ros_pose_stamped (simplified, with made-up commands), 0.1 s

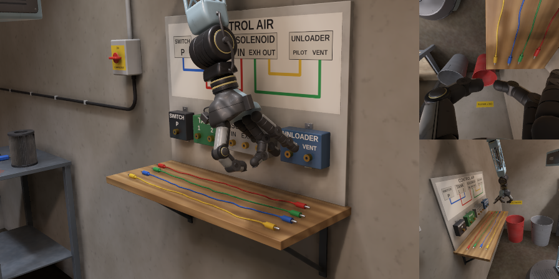R 393 -469 145, -6 -33 -94, 94 -35 6, 18, tips 0 -23 158, 30 124 158, 0 18 160, -30 124 158. Camera -527 -886 433, 85 48 -21, 48 -88 -3
pose: {position: {x: 0.3932, y: -0.4688, z: 0.1452}, orientation: {x: 0.811, y: 0.559, z: -0.122, w: 0.120}}
gripper: {position: 0.0177}
thumb: {thumb_x: 0.0000, thumb_y: -0.0226, thumb_z: 0.1579}
index: {index_x: 0.0303, index_y: 0.1237, index_z: 0.1580}
middle: {middle_x: 0.0000, middle_y: 0.0184, middle_z: 0.1598}
ring: {ring_x: -0.0303, ring_y: 0.1237, ring_z: 0.1579}

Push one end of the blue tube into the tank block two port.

pose: {position: {x: 0.3931, y: -0.4693, z: 0.1454}, orientation: {x: 0.812, y: 0.558, z: -0.121, w: 0.121}}
gripper: {position: 0.0066}
thumb: {thumb_x: 0.0000, thumb_y: -0.0209, thumb_z: 0.1558}
index: {index_x: 0.0303, index_y: 0.1227, index_z: 0.1586}
middle: {middle_x: 0.0000, middle_y: 0.0132, middle_z: 0.1577}
ring: {ring_x: -0.0303, ring_y: 0.1227, ring_z: 0.1586}
